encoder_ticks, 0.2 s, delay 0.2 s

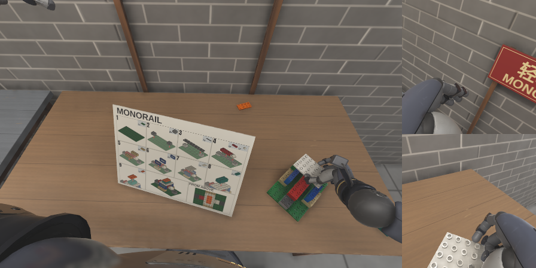R joints 32 75 -74 129 1 -57 134, 443 -274 118, 33 42 -85, 78 -63 -1, 36, tips 16 12 113, 15 80 111, 6 45 63, -11 43 56, -22 42 51. L joints 13 78 40 139 67 -94 110, 420 369 560, 73 -39 -56, -52 -85 -8, 96, tips 15 12 123, 21 -106 124, 4 -106 125, -13 -107 122, -28 -104 102. Torso joints 781. Base. Head 13 55. Camera 120 16 681, 55 12 -82, 22 -98 0
2416,2898,1210,3520,2061,1403,3570,36,16,12,113,15,80,111,6,45,63,-11,43,56,-22,42,51,2199,2939,2505,3635,2806,974,3304,96,15,12,123,21,-106,124,4,-106,125,-13,-107,122,-28,-104,102,781,0,0,2048,2192,2678

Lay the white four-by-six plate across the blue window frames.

2377,2902,1192,3517,2007,1422,3580,21,16,19,112,17,73,110,6,44,63,-11,44,55,-22,42,51,2199,2938,2507,3635,2806,973,3303,96,15,12,123,21,-106,124,4,-106,125,-13,-107,122,-28,-104,102,781,0,0,2048,2192,2678
